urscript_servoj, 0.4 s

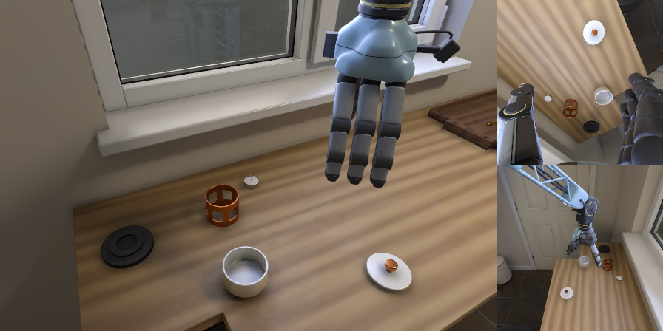R joints 45 33 23 101 -16 50 -104, 651 -307 268, 0 0 -100, 0 100 0, 152, tips 0 -92 176, 30 90 178, 0 90 178, -30 90 178. Torso joints 623. Base. Camera 730 139 522, 16 -78 -60, -98 -20 1
servoj([0.7834, 0.5716, 0.4062, 1.7607, -0.2828, 0.8669, -1.8213])
rq_move(0)
set_thumb([0.000, -0.092, 0.176])
set_index([0.030, 0.090, 0.178])
set_middle([0.000, 0.090, 0.178])
set_ring([-0.030, 0.090, 0.178])
set_torso([0.623])
set_base([0.000, 0.000, 0.0000])

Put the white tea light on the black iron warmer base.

servoj([0.7782, 0.5794, 0.4042, 1.7521, -0.2857, 0.8708, -1.8177])
set_base([0.012, 0.000, 0.0000])
